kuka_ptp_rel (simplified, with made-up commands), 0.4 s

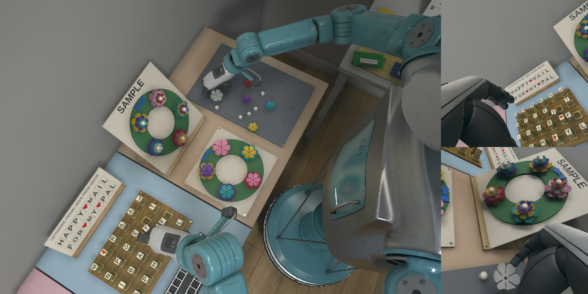R joints 34 42 -44 88 48 -50 2, 520 -247 62, 0 0 -100, 88 47 0, 25, tips 15 18 125, 15 73 125, 7 43 71. L joints 64 57 -51 124 52 -89 55, 473 250 303, 0 0 -100, -100 0 0, 96, tips 15 12 123, 21 -106 124, 4 -106 125. Torso joints 391. Base. Camera 344 286 1092, 11 -33 -94, -97 -25 -2

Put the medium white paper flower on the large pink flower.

R: PTP_REL {A1 -6.22, A2 -7.85, A3 -1.19, A4 13.30, A5 -22.55, A6 -11.57, A7 22.32}
R: GRIP(20.5)
